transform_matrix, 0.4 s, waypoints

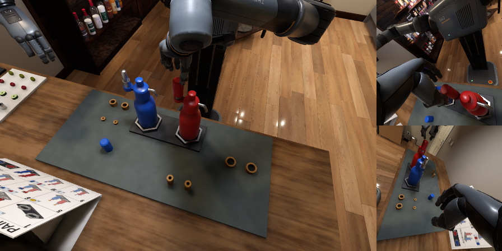R 532 -431 307, 1 0 -100, 51 86 1, 30, tips 17 24 124, 26 70 124, 6 70 125, -13 40 67. L 504 12 335, 0 -1 -100, 77 63 0, 48, tips 17 -15 124, 26 -79 124, 6 -79 125, -13 -40 66. Base. Camera 910 147 704, -54 -13 -83, -28 96 4
right matrix: -0.863 0.506 0.006 0.532 0.506 0.863 0.005 -0.431 -0.002 0.007 -1.000 0.307; gripper: 0.030; thumb: 0.017 0.024 0.124; index: 0.026 0.070 0.124; middle: 0.006 0.070 0.125; ring: -0.013 0.040 0.067
left matrix: -0.633 0.774 -0.001 0.504 0.774 0.633 -0.006 0.012 -0.004 -0.004 -1.000 0.335; gripper: 0.048; thumb: 0.017 -0.015 0.124; index: 0.026 -0.079 0.124; middle: 0.006 -0.079 0.125; ring: -0.013 -0.040 0.066
base: 0.000 0.000 0.000

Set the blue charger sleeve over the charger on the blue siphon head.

right matrix: -0.862 0.508 0.007 0.537 0.508 0.862 0.004 -0.424 -0.004 0.007 -1.000 0.300; thumb: 0.017 0.023 0.124; index: 0.025 0.071 0.124
left matrix: -0.669 0.743 -0.001 0.505 0.743 0.669 -0.004 0.023 -0.003 -0.004 -1.000 0.337; gripper: 0.047; thumb: 0.017 -0.015 0.123; ring: -0.013 -0.040 0.067
